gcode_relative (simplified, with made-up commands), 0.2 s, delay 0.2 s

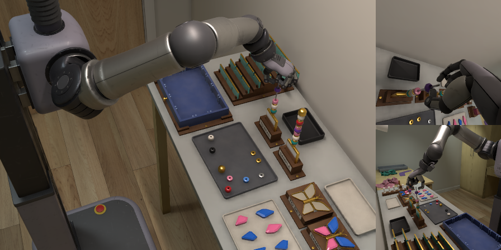R 586 -169 199, 0 0 -100, 77 -64 0, 11, tips 15 22 91, 15 54 91, 6 37 53, -8 37 47. Base. Camera -2 -937 1088, 26 61 -75, 92 -39 0

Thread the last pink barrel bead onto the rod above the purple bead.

G91 G1 X-19.1 Y-10.9 Z13.3 A0.0 B0.0 C0.0 S12.0
M100 (thumb) -1.1 0.3 -0.1
M100 (middle) 0.0 -0.7 3.9
M100 (ring) 0.0 -0.6 2.8
